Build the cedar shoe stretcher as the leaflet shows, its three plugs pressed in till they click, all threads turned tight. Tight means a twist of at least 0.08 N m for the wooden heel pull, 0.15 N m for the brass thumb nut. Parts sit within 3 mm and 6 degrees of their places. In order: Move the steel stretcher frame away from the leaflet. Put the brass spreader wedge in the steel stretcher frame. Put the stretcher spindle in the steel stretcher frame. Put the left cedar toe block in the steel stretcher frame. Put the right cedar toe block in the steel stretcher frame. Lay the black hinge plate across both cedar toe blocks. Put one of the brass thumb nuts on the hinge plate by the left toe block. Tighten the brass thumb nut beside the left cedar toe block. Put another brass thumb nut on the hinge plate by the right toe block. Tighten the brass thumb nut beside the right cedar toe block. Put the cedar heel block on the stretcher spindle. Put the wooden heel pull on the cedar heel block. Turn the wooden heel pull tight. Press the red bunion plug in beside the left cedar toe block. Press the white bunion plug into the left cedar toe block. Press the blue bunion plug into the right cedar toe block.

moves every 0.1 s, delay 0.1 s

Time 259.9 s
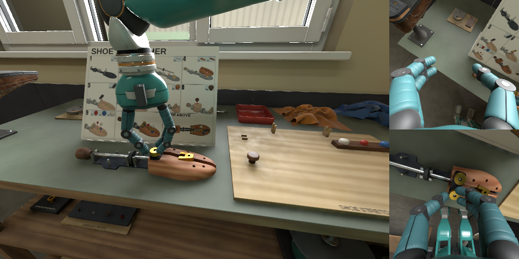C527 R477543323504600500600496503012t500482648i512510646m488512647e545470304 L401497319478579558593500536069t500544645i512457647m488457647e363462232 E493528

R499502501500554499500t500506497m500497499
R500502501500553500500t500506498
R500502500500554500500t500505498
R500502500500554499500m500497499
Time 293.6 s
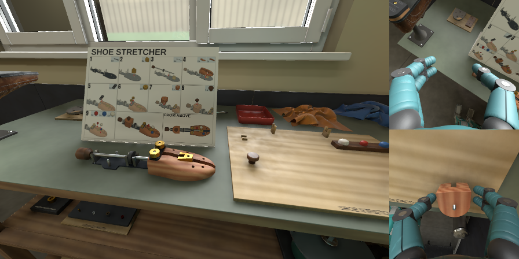C527 R608550304500600500600500508069t500456645i512542647m488544647e635450249 L401497319478579557593500536069t500544645i512457647m488457647e363463232 E493528

Rt500505500i500495500m500496500
Rt500505500i500495500m500495500
Rt500505500i500495500m500495500
Rt500505500i500495500m500495500
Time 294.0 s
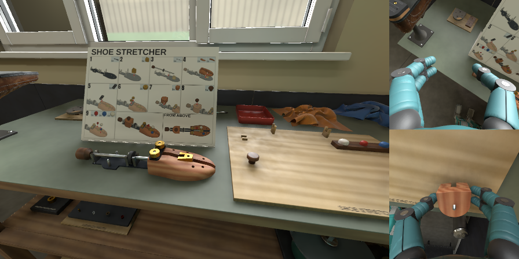C527 R608550304500600500600500508060t500461645i512537647m488540647e635450249 L401497319478579557593500536069t500544645i512457647m488457647e363463232 E493528

Rt500505500i500495500m500495500
Rt500499500i500500499m500495500
Rt500499500m500499500
Rt500507499i500495499m500496499
Rt500515497i500490498m500492498
Rt500519496i500486498m500488497
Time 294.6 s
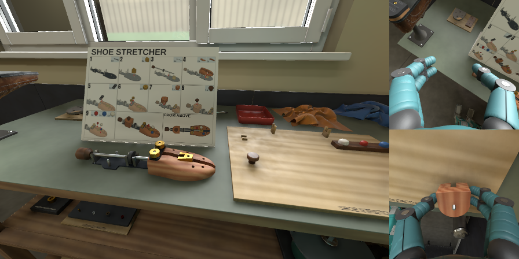C527 R608550304500600500600500508055t500464645i512535646m488535647e635450249 L401497319478579557593500536069t500544645i512457647m488457647e363463232 E493528

Rm500487498
Ri500485498m500487498
Ri500486498
Rt500517496
hold
R500498500
R500495500
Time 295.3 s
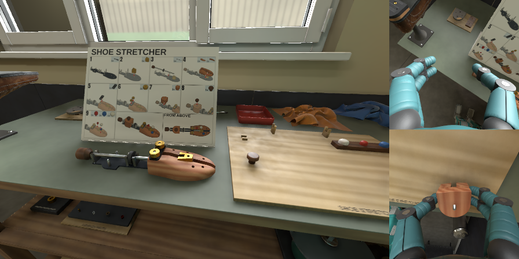C527 R608550304500600500600500508053t500465645i512535646m488535647e635450249 L401497319478579557593500536069t500544645i512457647m488457647e363463232 E493528

R500492500
R499490500
R499487500
R500485500
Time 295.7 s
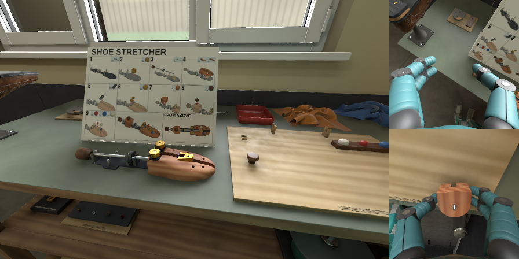C527 R608546304500600500600500508053t500465645i512535646m488535647e635448247 L401497319478579557593500536069t500544645i512457647m488457647e363463232 E493528

R501485500
R500487500
R500492500
R500497500
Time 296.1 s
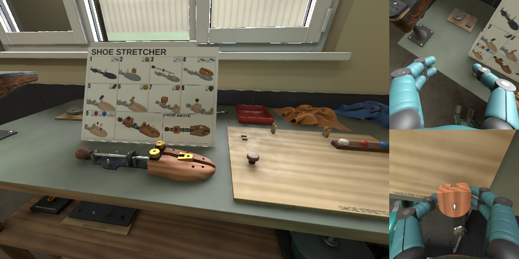C527 R608540304500600500600500508053t500465645i512535646m488535647e635446245 L401497319478579558593500536069t500544645i512457647m488457647e363463232 E493528

hold
hold
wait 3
B501502505
B503508519
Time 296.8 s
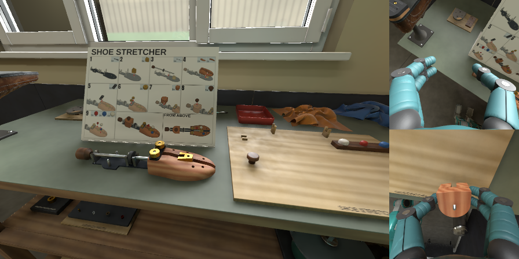C527 R607540305500600500600500508053t500465645i512535646m488535647e634446245 L400497319478579557593500536069t500544645i512457647m488457647e363463231 E493528

B505516537
B506522550
B506523551
B506519542
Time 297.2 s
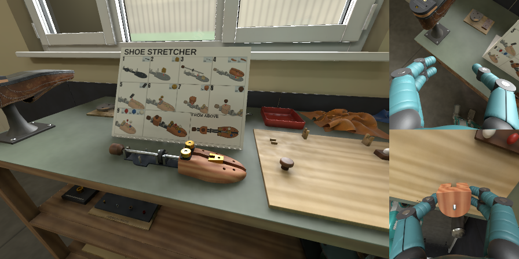C527 R602541307500600500599500513053t500465645i512535646m488535647e633446249 L395498311475579556591500540069t500544645i512457647m488457647e362463222 E493528

B504511524
hold
hold
hold
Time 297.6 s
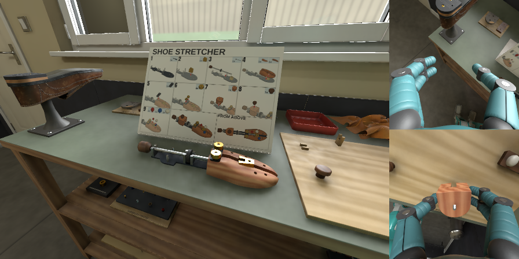C528 R611543302500600500600500508053t500465645i512535646m488535647e638449243 L404500317478579557593500536069t500544645i512457647m488457647e366466229 E493528

hold
hold
hold
hold
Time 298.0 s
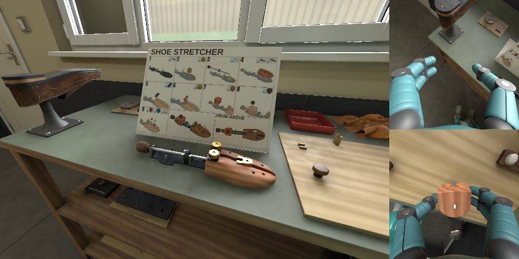C528 R610543303500600500600500508053t500465645i512535646m488535647e637449243 L403501317478579557593500536069t500544645i512457647m488457647e366466229 E493528

hold
R494491507500503500500
R487483514501507500500
R478483522504514499500
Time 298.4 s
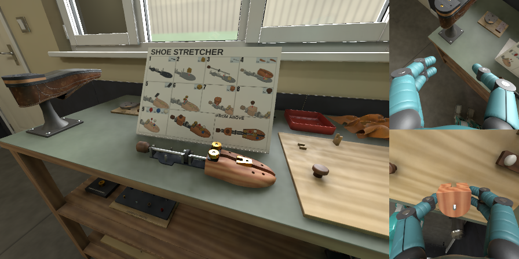C528 R607540306500600501600500503053t500465645i512535646m488535647e637449245 L403500317478579557593500536069t500544645i512457647m488457647e366466229 E493528

R471487527506520498500
R467491529508522498500
R465493528510522499500
R462494527511522502500
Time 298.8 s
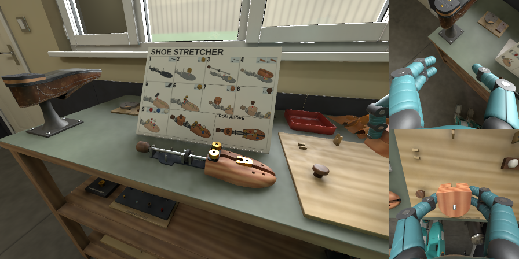C528 R593535318504599512596500472053t500465645i512535646m488535647e634453255 L403501317478579557593500536069t500544645i512457647m488457647e366466229 E493528

R460495526510522504500
R458497523509522505500
R456497522508522506500
R454498520506521508500e480510531
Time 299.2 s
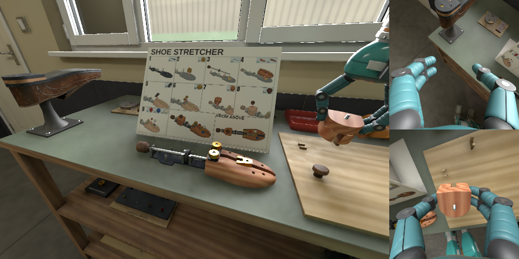C528 R575533329502597525581512443053t500465645i512535646m488535647e628459267 L403500317478579557593500536069t500544645i512457647m488457647e366466229 E493528

R453499518504521509500
R451499516502521509500
R449500514500521509500
R449500512498520509500
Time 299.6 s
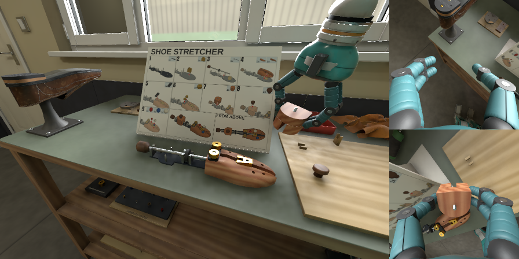C528 R553533336498596528557524421053t500465645i512535646m488535647e617464281 L403500317478579557593500536069t500544645i512457647m488457647e366466229 E493528

R448501510496520508500
R447502507494521507500
R446502504493521506500e456509527
R447502501492520504500e454506524
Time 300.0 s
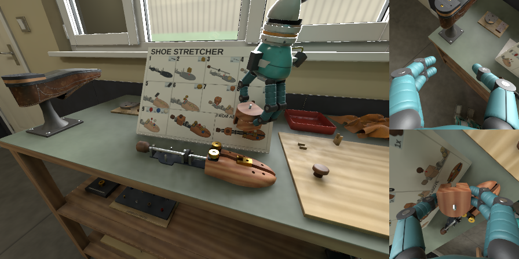C528 R530534340495598520527521406053t500465645i512535646m488535647e599470294 L403500317478579557593500536069t500544645i512457647m488457647e366466229 E493528

R448503499492519503500e451507521
R447505496491520501500
R447506494491521500500
R447508492492521499500
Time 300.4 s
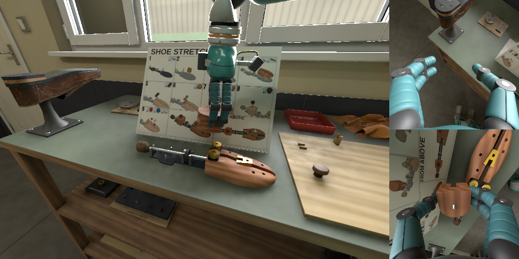C528 R507536338497600509496508400053t500465645i512535646m488535647e576473302 L403500317478579557593500536069t500544645i512457647m488457647e366466229 E493528

R450509490493520498500
R458509490495516498500
R468511491498512499500
R480511494500507500500
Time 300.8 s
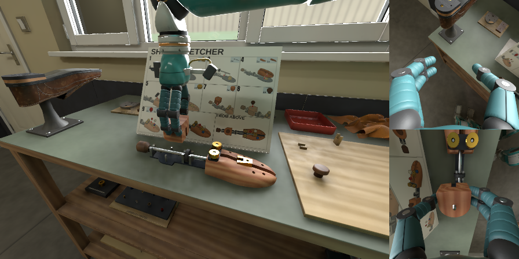C528 R488540334501600501472501404053t500465645i512535646m488535647e556476303 L403500317478579557593500536069t500544645i512457647m488457647e366466229 E493528

R489510497
R495507499500500500500
hold
hold
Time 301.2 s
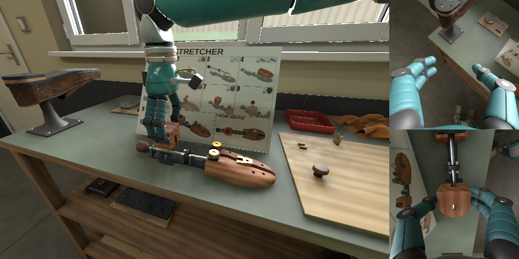C528 R485543333501600501470501405053t500465645i512535646m488535647e552478302 L403500317478579557593500536069t500544645i512457647m488457647e366466229 E493528

hold
hold
Ri500485497
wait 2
R500501499
R500503499
R501506500499500500500
R501507500
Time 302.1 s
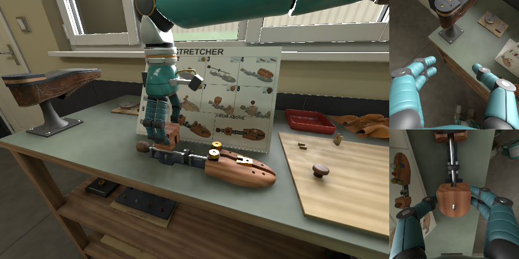C528 R485544333501600501470501405053t500465645i512535646m488535647e552479302 L403500317478579557593500536069t500544645i512457647m488457647e366466229 E493528

R501508500
R501508500500499500500
R500506500
R500504500
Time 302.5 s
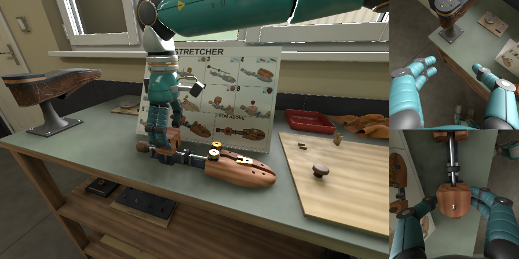C528 R486548333501600500471500404053t500465645i512535646m488535647e552481302 L403500317478579557593500536069t500544645i512457647m488457647e366466229 E493528

hold
hold
R500501500
R500503500
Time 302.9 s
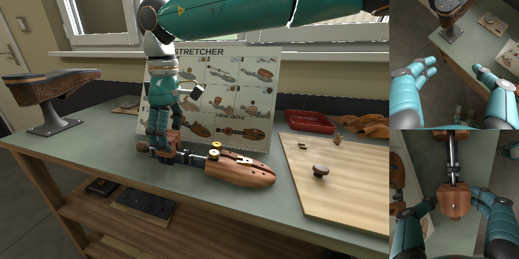C528 R486549333501600500471500404053t500465645i512535646m488535647e552481302 L403500317478579557593500536069t500544645i512457647m488457647e366466229 E493528

R500505500
R500505500
R500507500
R500508499
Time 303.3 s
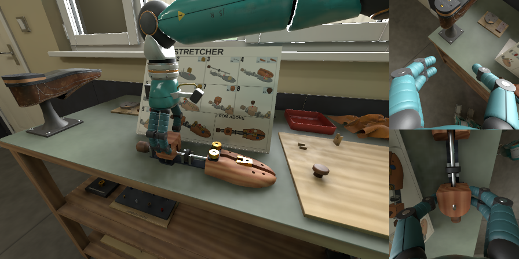C528 R486551333501600500471500404053t500465645i512535646m488535647e552482301 L403500317478579557593500536069t500544645i512457647m488457647e366466229 E493528

R500508499
R500508500
R500507500
R500505500
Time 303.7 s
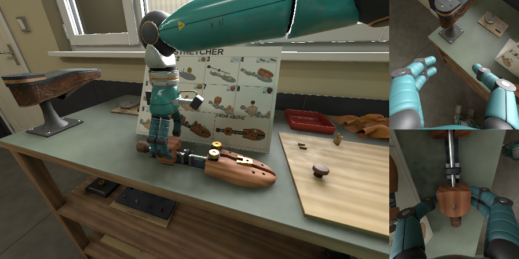C528 R486554333501600500471500404052t500465645i512535646m488535647e552484301 L403500317478579557593500536069t500544645i512457647m488457647e366466229 E493528

hold
R500503500499500500500
hold
hold
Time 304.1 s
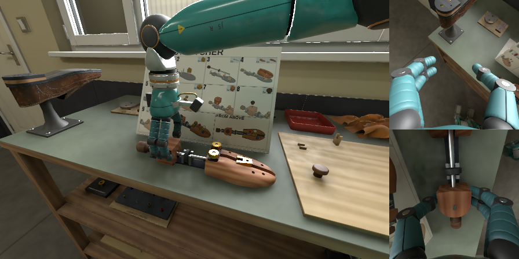C528 R486555333501600500471500404052t500465645i512535646m488535647e551484301 L403500317478579557593500536069t500544645i512457647m488457647e366466229 E493528

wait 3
Rt500508499i500492499m500494500
Rt500499500i500499500m500499500
Rt500499500i500501500m500501500
Rt500498500i500503500m500503500
Rt500497500i500504500m500504500
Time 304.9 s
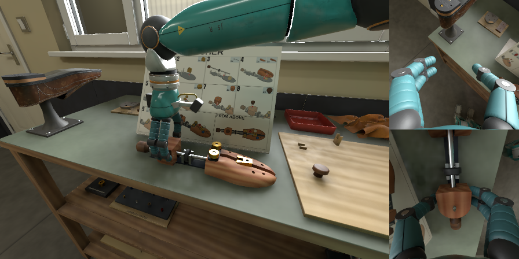C528 R486555333501600500471500404057t500463645i512536646m488537647e551484301 L403500317478579557593500536069t500544645i512457647m488457647e366466229 E493528

Rt500492500i500508500m500508500
R500500500t500491500i500508500
Rt500494500
hold
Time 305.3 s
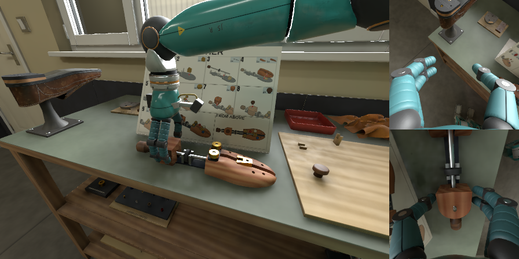C528 R486555333501600500471500404072t500455645i512544646m488544647e551484301 L403500317478579557593500536069t500544645i512457647m488457647e366466229 E493528

Ri500501500
Rm500501500
hold
R500498500
R500494500
R500487500
